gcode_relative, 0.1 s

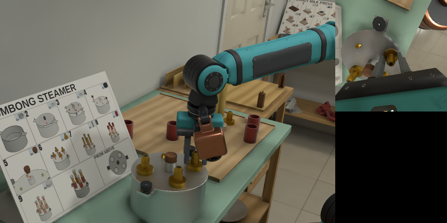R 411 493 951, 0 0 -100, -85 -53 0, 35. Camera -23 1442 1514, 45 -81 -39, -86 -51 7

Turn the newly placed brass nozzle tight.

G91 G1 X-0.1 Y0.5 Z-0.7 A0.0 B0.0 C11.2 S35.0
